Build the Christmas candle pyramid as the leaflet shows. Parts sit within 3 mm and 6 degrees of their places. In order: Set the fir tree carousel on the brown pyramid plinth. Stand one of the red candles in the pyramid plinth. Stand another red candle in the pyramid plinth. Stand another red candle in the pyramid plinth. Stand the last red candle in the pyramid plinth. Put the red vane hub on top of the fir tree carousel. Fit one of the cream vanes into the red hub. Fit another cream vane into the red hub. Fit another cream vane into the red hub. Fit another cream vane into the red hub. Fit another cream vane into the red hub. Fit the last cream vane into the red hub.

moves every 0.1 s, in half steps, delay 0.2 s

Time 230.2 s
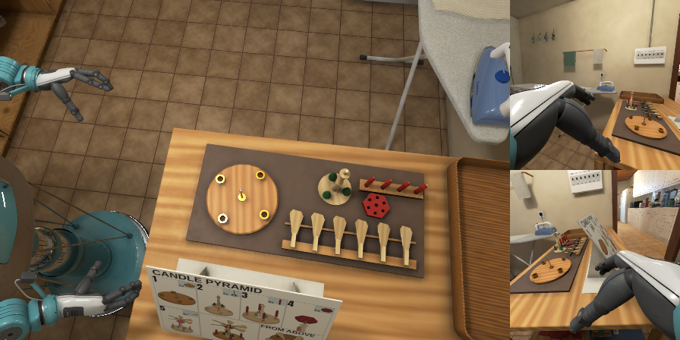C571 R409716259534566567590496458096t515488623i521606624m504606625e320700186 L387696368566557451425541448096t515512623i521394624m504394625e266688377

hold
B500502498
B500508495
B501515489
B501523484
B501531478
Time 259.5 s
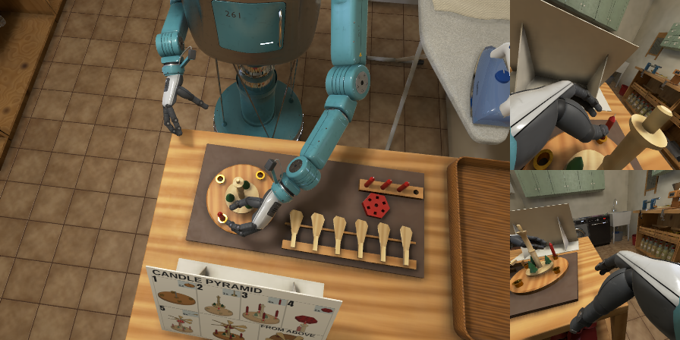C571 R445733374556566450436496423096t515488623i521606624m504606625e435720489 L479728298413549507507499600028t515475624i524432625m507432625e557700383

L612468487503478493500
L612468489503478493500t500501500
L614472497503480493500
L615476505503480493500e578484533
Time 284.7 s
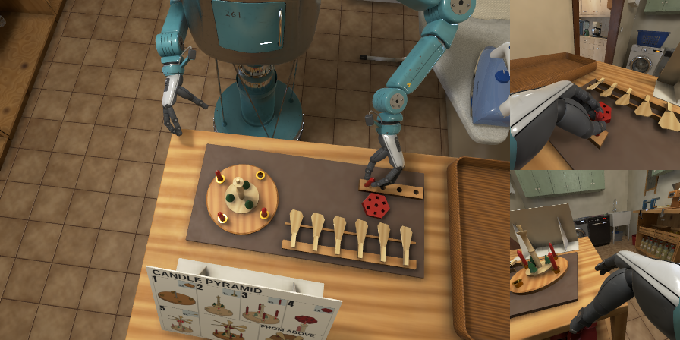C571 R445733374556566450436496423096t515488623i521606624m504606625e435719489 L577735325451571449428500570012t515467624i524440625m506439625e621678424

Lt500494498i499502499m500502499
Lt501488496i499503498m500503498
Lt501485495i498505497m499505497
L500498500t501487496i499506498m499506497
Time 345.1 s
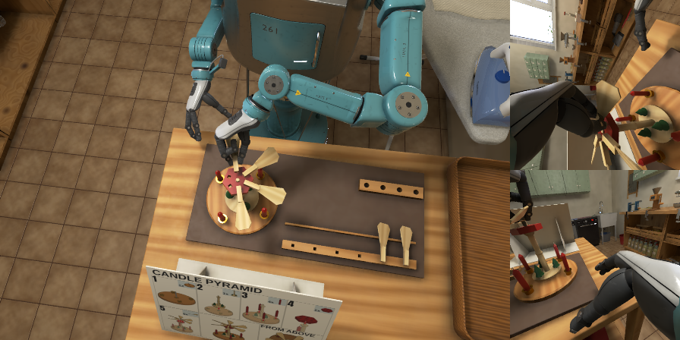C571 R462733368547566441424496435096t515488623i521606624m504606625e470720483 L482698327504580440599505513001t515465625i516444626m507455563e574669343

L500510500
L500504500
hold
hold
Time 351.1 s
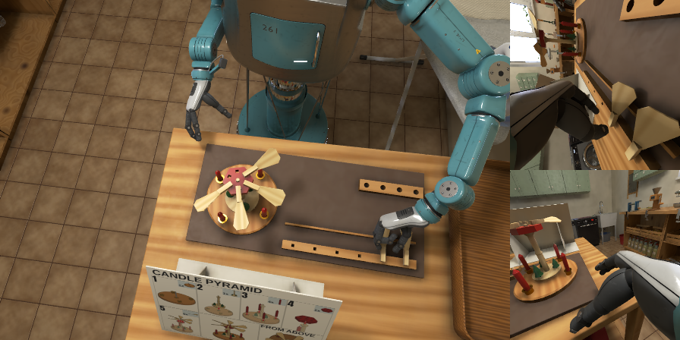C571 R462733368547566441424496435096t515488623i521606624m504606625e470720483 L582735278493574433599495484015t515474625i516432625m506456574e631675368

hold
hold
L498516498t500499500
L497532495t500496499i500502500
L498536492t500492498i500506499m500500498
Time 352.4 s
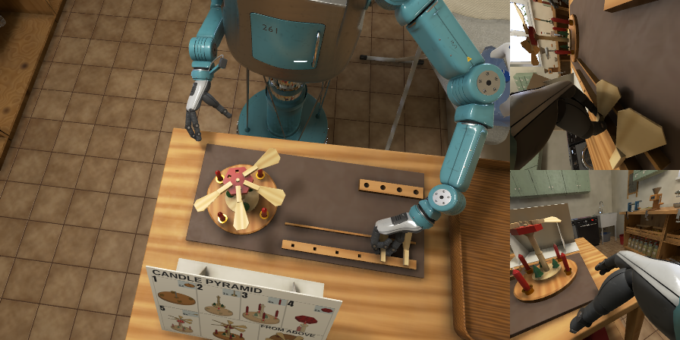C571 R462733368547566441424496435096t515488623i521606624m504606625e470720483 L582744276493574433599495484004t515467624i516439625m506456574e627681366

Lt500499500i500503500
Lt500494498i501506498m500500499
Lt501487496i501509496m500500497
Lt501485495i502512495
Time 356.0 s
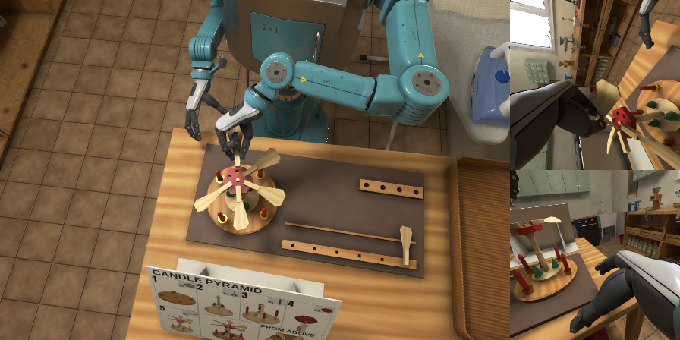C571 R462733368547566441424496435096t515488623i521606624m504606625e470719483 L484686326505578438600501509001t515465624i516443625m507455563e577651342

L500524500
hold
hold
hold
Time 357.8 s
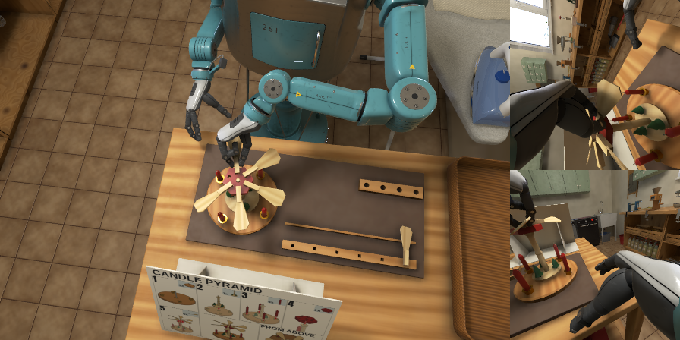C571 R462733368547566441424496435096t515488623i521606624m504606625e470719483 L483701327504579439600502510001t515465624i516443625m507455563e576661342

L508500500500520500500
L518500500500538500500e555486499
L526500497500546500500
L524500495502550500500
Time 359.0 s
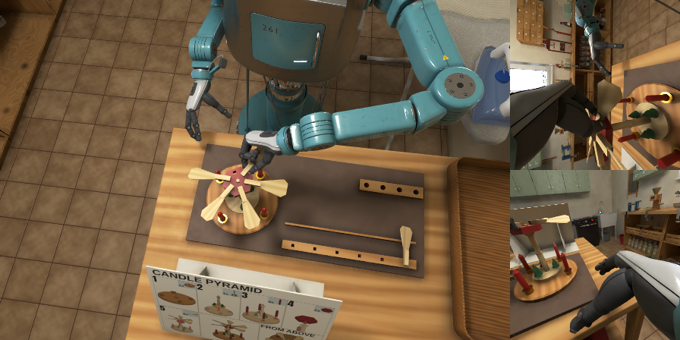C571 R462733368547566441424496435096t515488623i521606624m504606625e470720483 L491701323459580455575502434001t515465624i516443625m507455563e596655344

L505500493500524500500
L502500498
hold
hold
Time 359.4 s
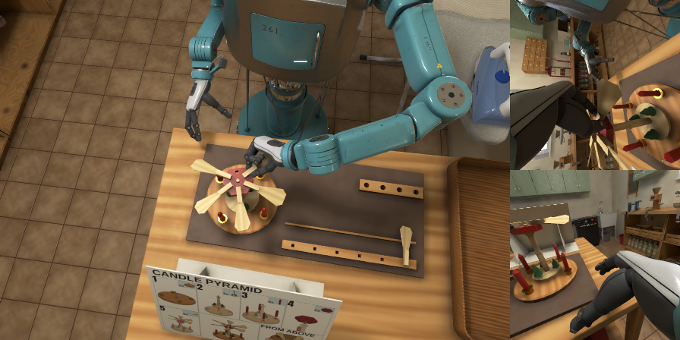C571 R462733368547566441424496435096t515488623i521606624m504606625e470720483 L493701322450580466558502418001t516465624i516443625m507455563e594662344

L500502500t502488496i502511496
Lt501495499i501505499
Lt500501500i500499500
hold
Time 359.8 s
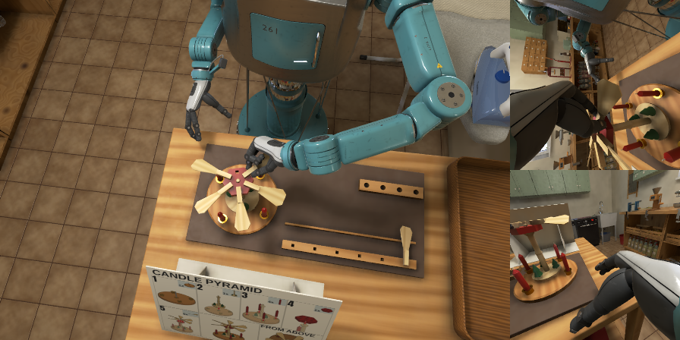C571 R462733368547566441424496435096t515488623i521606624m504606625e470720483 L493701322450580466558502419001t516465624i516443625m507455563e594662344

L500502500t500502500i499499500
Lt500502500i499498500
Lt500504500i499496500
Lt500506500i500493500m500501505
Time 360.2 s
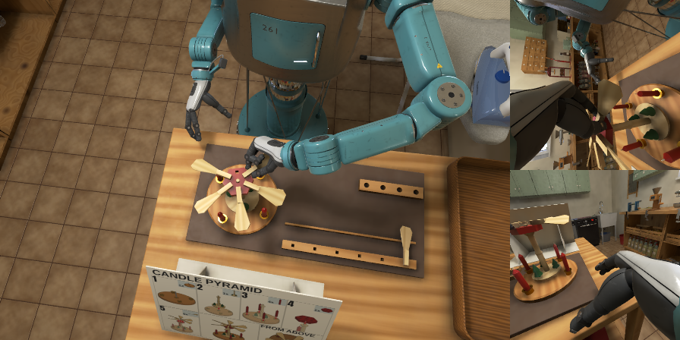C571 R462733368547566441424496435096t515488623i521606624m504606625e470720483 L493702322450580466558502419004t516467624i516441626m507455563e594662344

Lm500501504
Lm500501508
Lm500500505
L500492500
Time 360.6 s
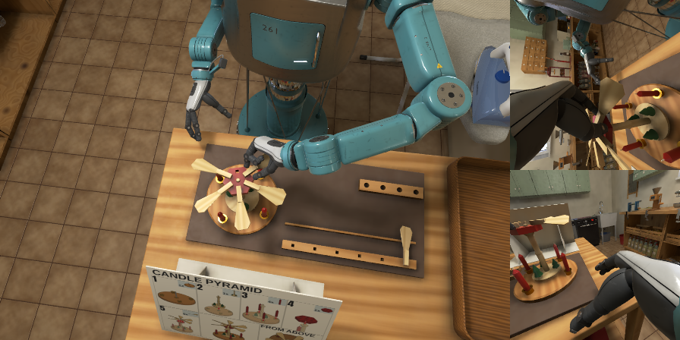C571 R462733368547566441424496435096t515488623i521606624m504606625e470720483 L493702322450580466558502419012t516472624i516435626m507456566e594662344

L502470502m500500502
L509444504m500500502e510466500
L519424502500498500500e519454502
L536420495500494500500m499500502e532456508
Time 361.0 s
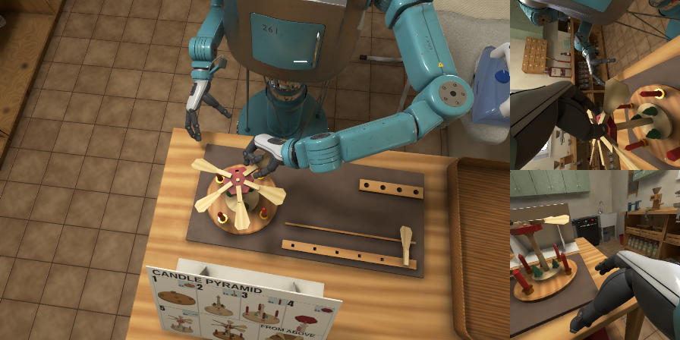C571 R462733368547566441424496435096t515488623i521606624m504606625e470720483 L493697322450580466558502419013t516473624i516434626m507456571e594661344

L565440478500488498500e550470514
L589468465500484498500i500499500m500500502e564484522
L602500459502480498500e571500528
L605518454502478498500e572508534
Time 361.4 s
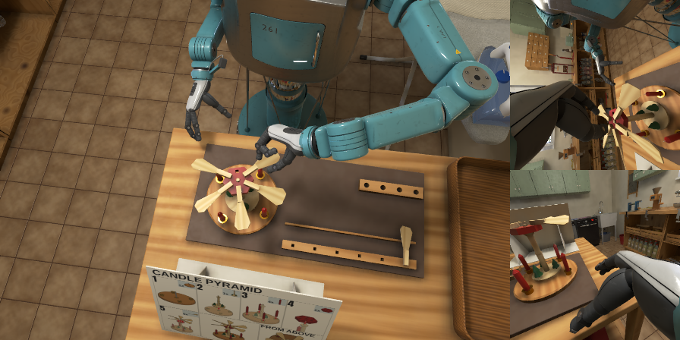C571 R462733368547566441424496435096t515488623i521606624m504606625e470720483 L504683319453580463563501423013t516473624i516434626m506456573e601652345

L606528451501476496500e569510537
L606528451501476496500t499501500e563510538
L606528451501476496500t500501500e554510536
L606526451502478498500e548508535
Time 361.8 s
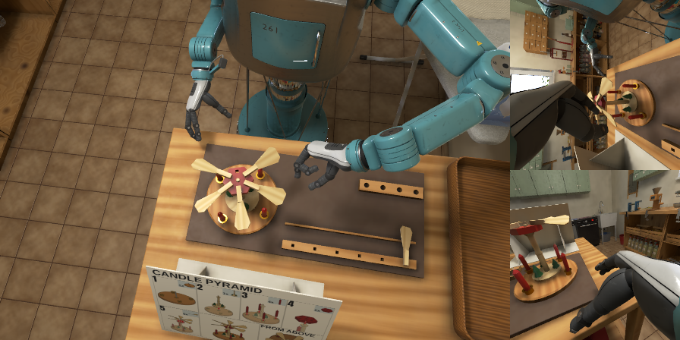C571 R462733368547566441424496435096t515488623i521606624m504606625e470719483 L524686310460581457574501433014t516473624i516433626m507456574e617653352

L604528452502478498500t500501500i499499500
L604530452501476496500
L604534452501476496500
L603540454499476496500
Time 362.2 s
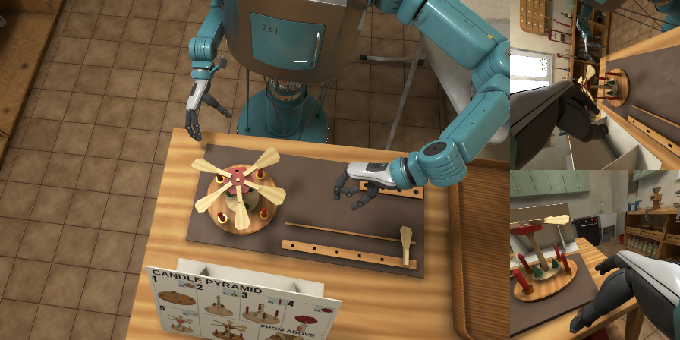C571 R462733368547566441424496435096t515488623i521606624m504606625e470720483 L550693298471582451585500448015t515474624i515432626m507456574e627656360

L599546455499476496500e518508519
L597554455501476496500e511508512
L595560456501476496500e506514507
L589566457499478496500e500520502
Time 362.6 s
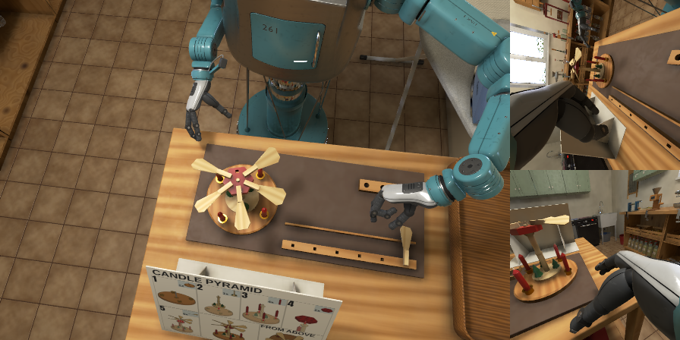C571 R462733368547566441424496435096t515488623i521606624m504606625e470720483 L573702288482583447593498464015t515474624i515432626m507456574e633658365

L582576461499480496500
L568582465502482498500
L548588474500486498500
L525584483500492498500
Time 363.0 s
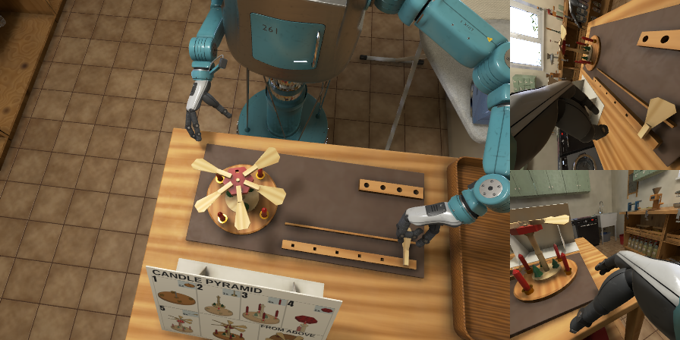C571 R462733368547566441424496435096t515488623i521606624m504606625e470720483 L592718279492584446598496479015t515474624i515432626m507456574e632662365

L510566490
L503544495
L500520500
L500506500
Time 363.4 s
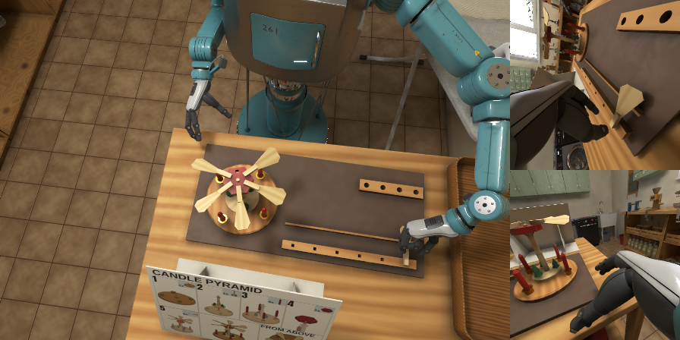C571 R462733368547566441424496435096t515488623i521606624m504606625e470720483 L597733275495584446599495484015t515474624i515432626m507456574e627671362

hold
hold
hold
L500516498500498500500t500499500i500501500
L499532494t500497500i500503500
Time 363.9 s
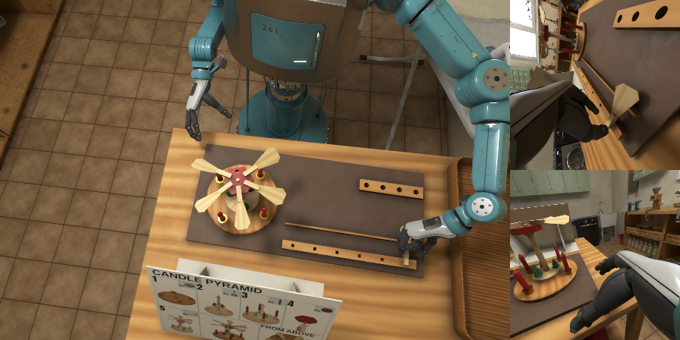C571 R462733368547566441424496435096t515488623i521606624m504606625e470720483 L597735275495584446599495484015t515474624i515432626m507456574e626672362

L498538492t500496499i501505499
L499534494t500498500i500504500
L499522496t500496500i501506500
L500510498i500504500
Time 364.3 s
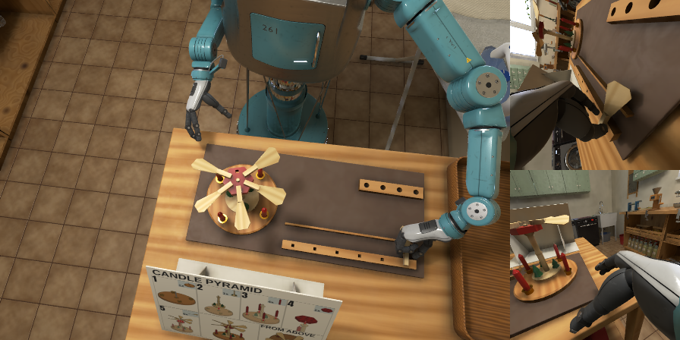C571 R462733368547566441424496435096t515488623i521606624m504606625e470720483 L597741274496584446599495485011t515472624i515435625m507456574e623675360

L500502500t500496500i501506500
L502502500t500496500i501506500
Lt500496500
Lt499496500i500506500
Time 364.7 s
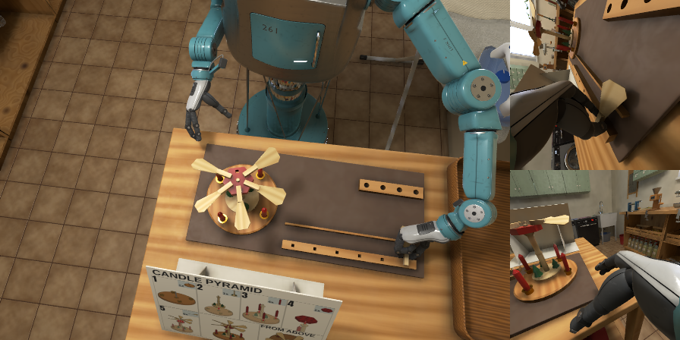C571 R462733368547566441424496435096t515488623i521606624m504606625e470720483 L597743274496584446599495485005t515468624i516440626m507456574e621677359

Lt500498499i500504498
Lt500494498i501509497m500500498
Lt501489496i502513494m500500497
Lt501487496i502513495
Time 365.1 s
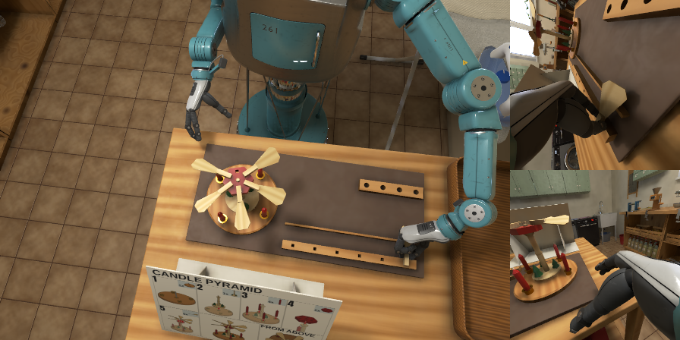C571 R462733368547566441424496435096t515488623i521606624m504606625e470720483 L597743274496584446599495485002t515467625i516443626m507456574e621677359

Lt501486496i502513495m500500497
Lt502487496m500500497
L500498500m500500497
L500482500m500500497e511482502
L500462500
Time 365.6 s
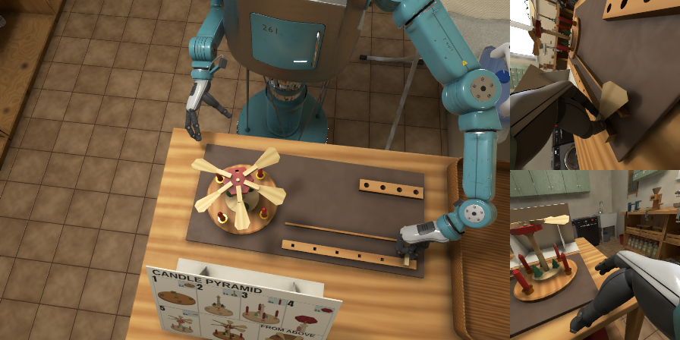C571 R462733368547566441424496435096t515488623i521606624m504606625e470720483 L597743274496584446599495485001t515466624i516444625m507456570e621677359

L494452501m500500497
L485450505
L461448510500498500500m500500497
L435446513500496500500
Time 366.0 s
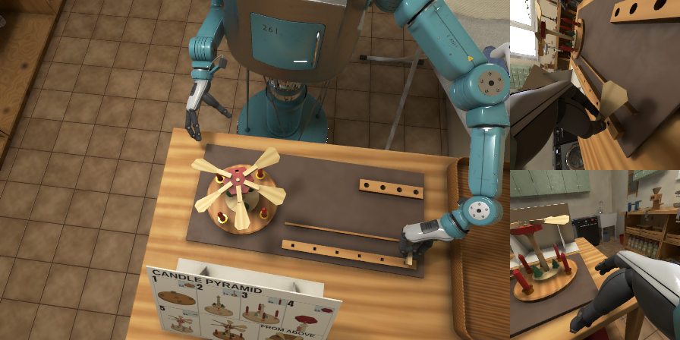C571 R462733368547566441424496435096t515488623i521606624m504606625e470720483 L597737274496584445599495485001t515466624i516444625m507456567e624672360

L414444520500496502500m500500497
L404442522500496502500e509462502
L401440525500494502500
L401440525502494502500
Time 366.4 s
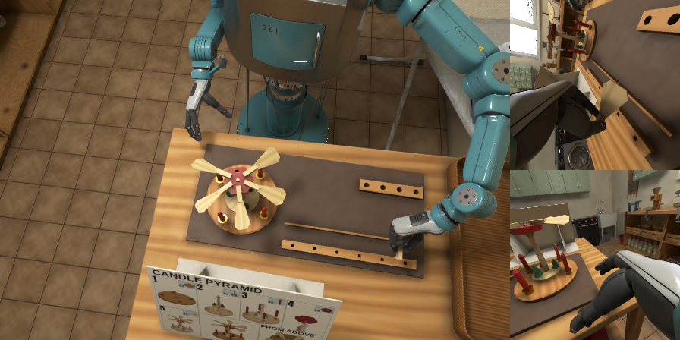C571 R462733368547566441424496435096t515488623i521606624m504606625e470720483 L584725277497584445599495487001t515466624i516444625m507456564e629666363

L401442525503494504500
L401440523501494504500
L399440523500494502500e470462474
L401440525502494502500e463458471
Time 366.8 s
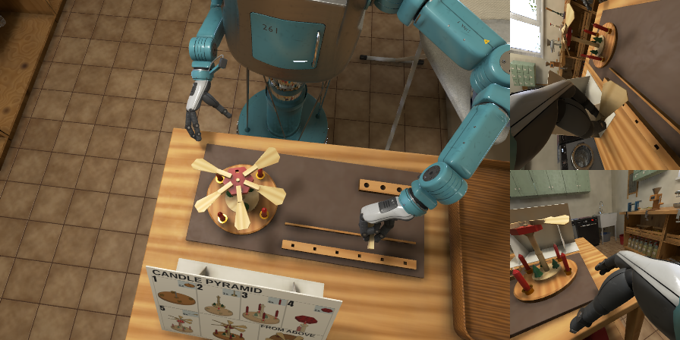C571 R462733368547566441424496435096t515488623i521606624m504606625e470720483 L563712282499584446600496492001t515466624i516444625m507456563e628659360

L401440525502494502500e457460470
L401442525502494502500e451462471
L401440525500496502500
L399442527500494502500
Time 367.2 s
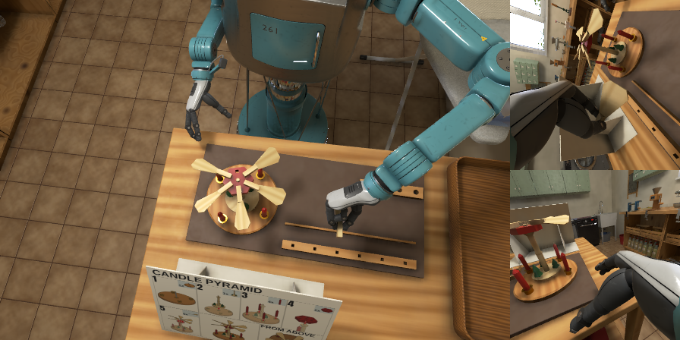C571 R462733368547566441424496435096t515488623i521606624m504606625e470720483 L541699287500584446600497496001t515466624i516444625m507456563e620650354

L399452533500494502500
L399460543500494502500e434464479
L403474555500494502500e431466482
L407488566500494502500
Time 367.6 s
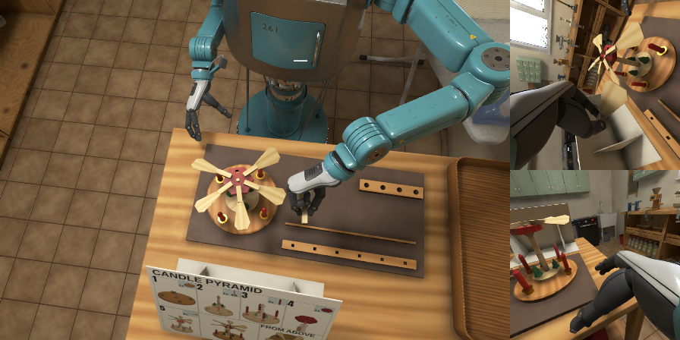C571 R462733368547566441424496435096t515488623i521606624m504606625e470719483 L520687293502584446600498500001t515466624i516444625m507456563e607643348

L413504575503494504500
L419514582503494504500
L424522585500494502500
L429526582500494502500e427496495
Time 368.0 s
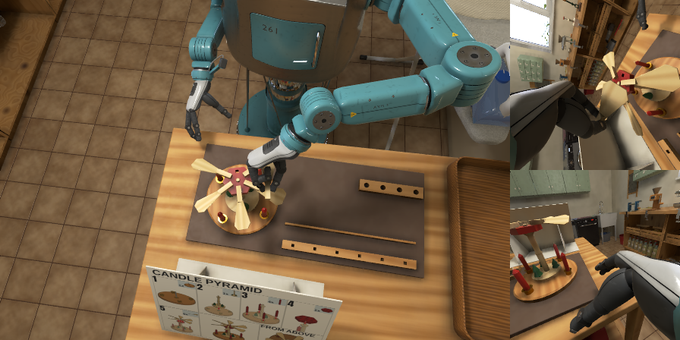C571 R462733368547566441424496435096t515488623i521606624m504606625e470720483 L502684305503585447600499504001t515466624i516444625m507456563e593638345

L446528562e440506496
L465530540500498502500e456516497
L484536520e477518497
L493534507e487520497
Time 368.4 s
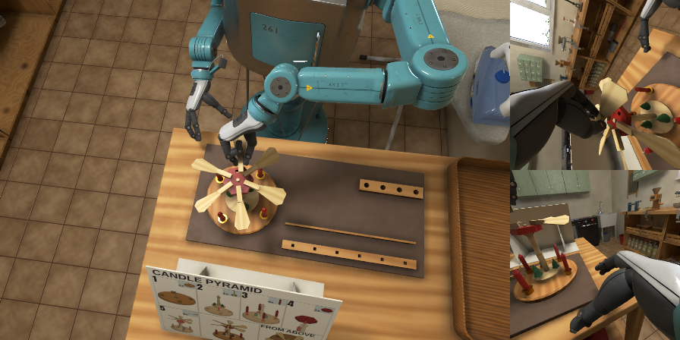C571 R462733368547566441424496435096t515488623i521606624m504606625e470719483 L486689323504585447600500508001t515466624i516444625m507456563e578638344

L498520502
hold
hold
hold
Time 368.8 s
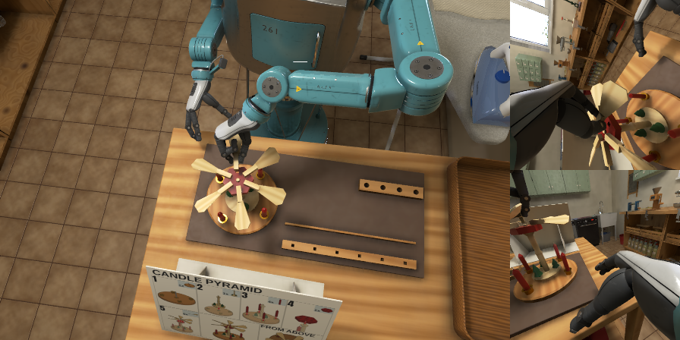C571 R462733368547566441424496435096t515488623i521606624m504606625e470720483 L483696327504585448600500509001t515466624i516444625m507456563e575642343

hold
L498504498507492496500
L495508497511484496500
L495508497507488496500
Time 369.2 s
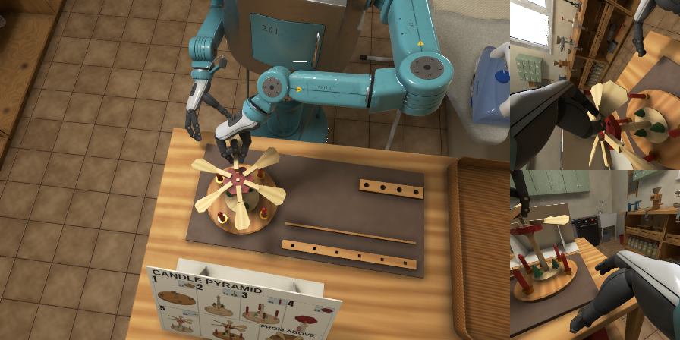C571 R462733368547566441424496435096t515488623i521606624m504606625e470720483 L483696327504585448600501509001t515466624i516444625m507456563e575642343

L500508498
L502510500
L502514500
L500516500
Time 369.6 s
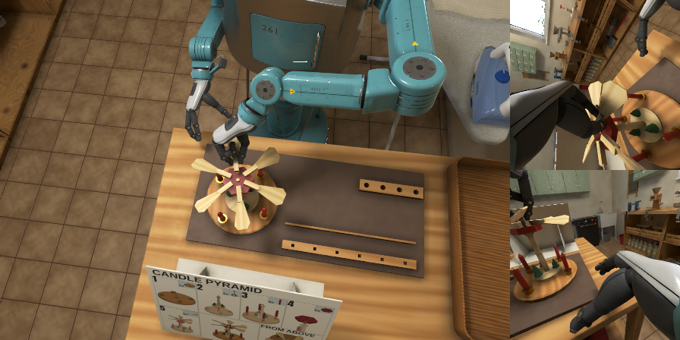C571 R462733368547566441424496435096t515488623i521606624m504606625e470720483 L482698326510588453599497516001t515466624i516444625m507456563e572642343

L500514500
L500510500
L500506500
hold
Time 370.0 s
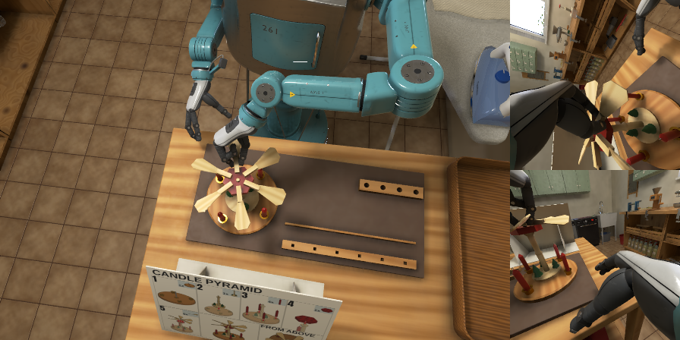C571 R462733368547566441424496435096t515488623i521606624m504606625e470720483 L482701326510588453599498516001t515466624i516444625m507456563e572644343

hold
hold
L502500500500502500500
L502498500500504500500
L502498500500504500500
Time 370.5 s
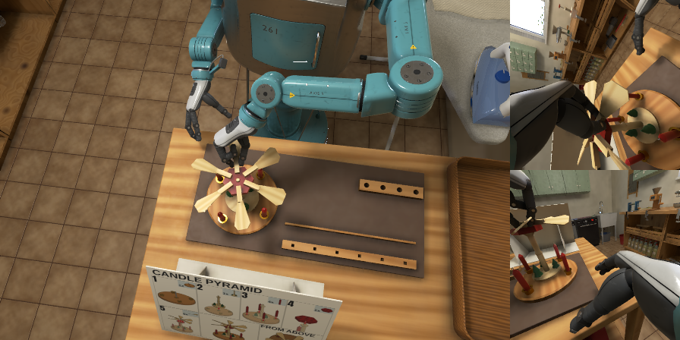C571 R462733368547566441424496435096t515488623i521606624m504606625e470720483 L482701326510588453599498516001t515466624i516444625m507456563e572644343

hold
hold
L500502500t501490497i501509497m500499500
Lt500496499i500503499m500499500
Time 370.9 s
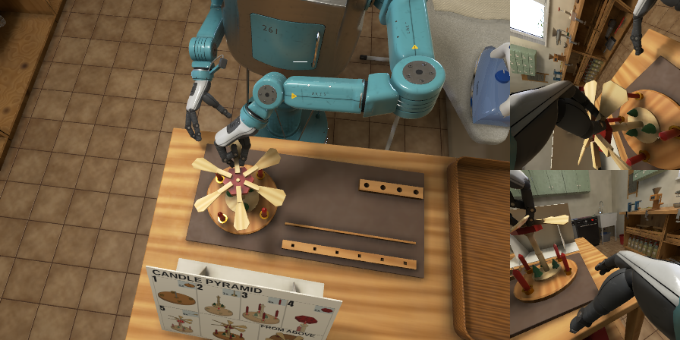C571 R462733368547566441424496435096t515488623i521606624m504606625e470720483 L483701326509587452599498514001t515466624i516444625m507456563e573644343

Lt500501500i500499500m500501500
Lt500502500i500499500m500501500
Lt500502500i500499500
Lt500502500i500498500
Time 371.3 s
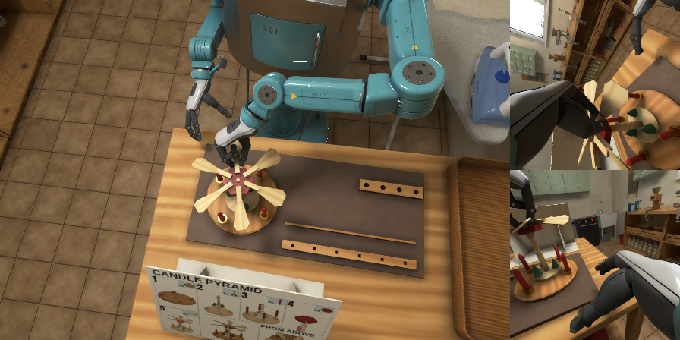C571 R462733368547566441424496435096t515488623i521606624m504606625e470720483 L483701326509587452599498514002t515466624i516443626m507455563e573644343

Lt500505500i499493500m500500502
Lt500506500i499491500
Lt500504500i499493500m500501506
hold
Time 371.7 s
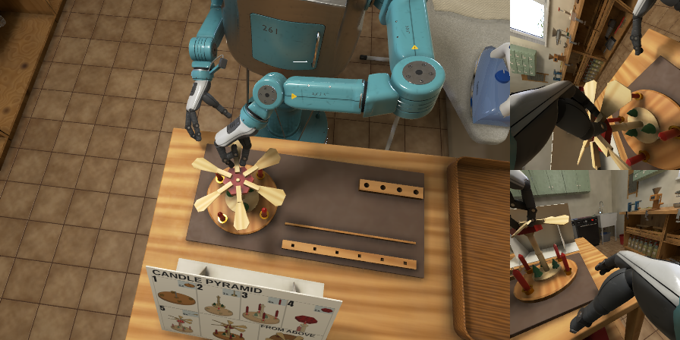C571 R462733368547566441424496435096t515488623i521606624m504606625e470720483 L483701326509587452599498514006t515470624i516440626m507456563e573644343

L500498502m500502505
L499480504m499499506
L498458509m499499505
L497446515e504460507
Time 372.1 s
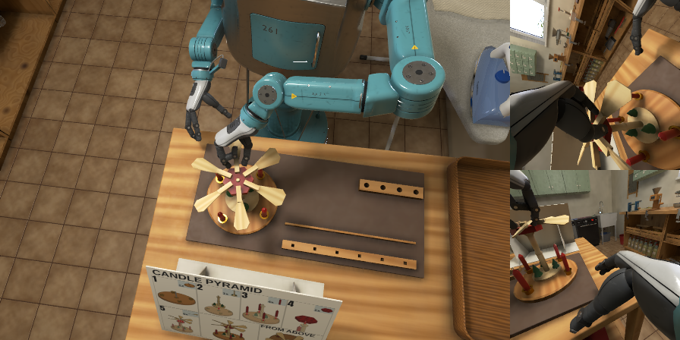C571 R462733368547566441424496435096t515488623i521606624m504606625e470720483 L483701326509587452599497514013t515474624i515433626m507457569e573644343

L499444527i500499500
L500450551m500500501
L500460578t500502500i500498500
L501466594t500505500i500496500
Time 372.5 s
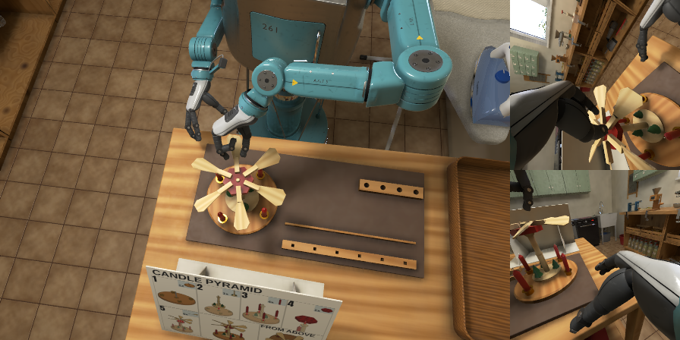C571 R462732368547566441424496435096t515488623i521606624m504606625e470719483 L482691330509587452599498514014t515474624i515433626m506457574e573637344

L501470604t500502500i500498500e474462514
L502472608t500507500i500494500e465456519
L501472606t501501500i500498500
L502474598t501507500i500493500
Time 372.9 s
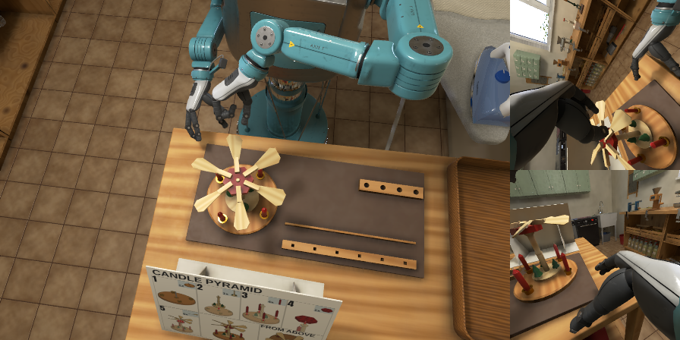C571 R462733368547566441424496435096t515488623i521606624m504606625e470719483 L483683349508587452599498514019t515477624i515430626m506457574e569630346

L501480575t500507500i500493500
L499490537t500507500
L500498508
hold
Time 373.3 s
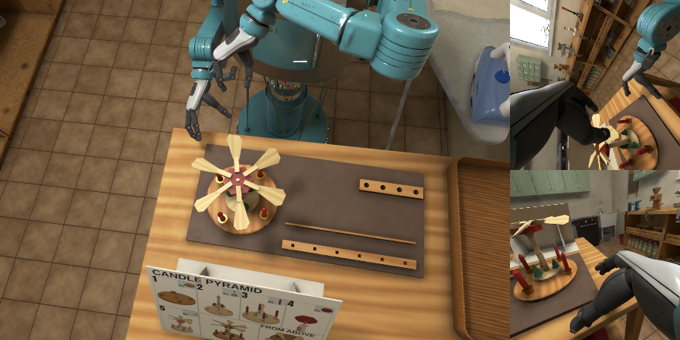C571 R462733368547566441424496435096t515488623i521606624m504606625e470720483 L483677369509587452599498514027t515482624i515423626m506457574e560623351

hold
hold
hold
hold
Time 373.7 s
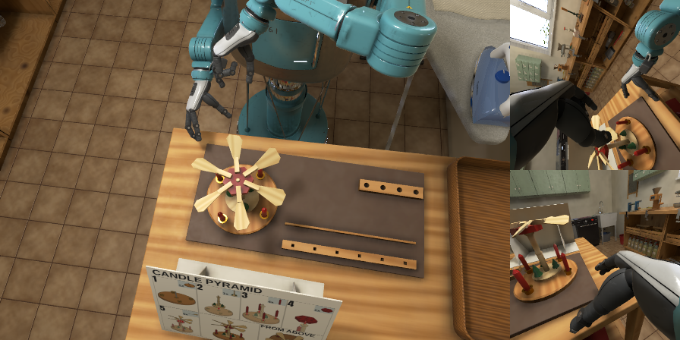C571 R462733368547566441424496435096t515488623i521606624m504606625e470720483 L483677371509587452599498514033t515486624i515420626m506457574e560622352

hold
hold
hold
hold
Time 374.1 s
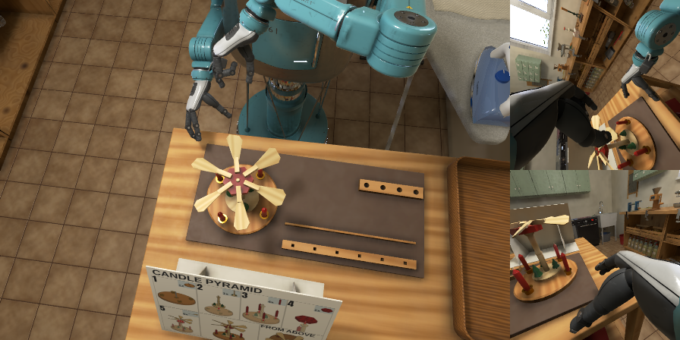C571 R462733368547566441424496435096t515488623i521606624m504606625e470720483 L483677371509588452599498514033t515486624i515420626m506457574e560622352

hold
hold
hold
hold
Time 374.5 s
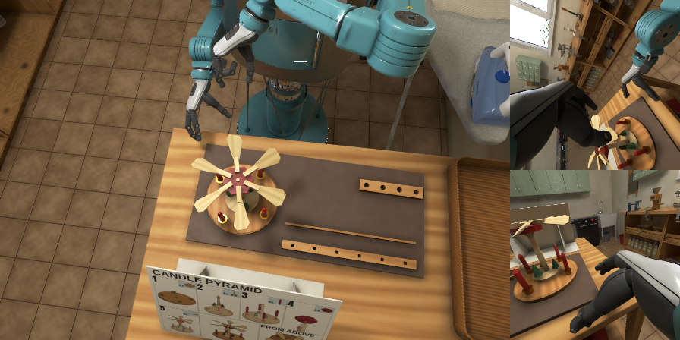C571 R462733368547566441424496435096t515488623i521606624m504606625e470720483 L483677371509588452599498514033t515486624i515420626m506457574e560622352

done
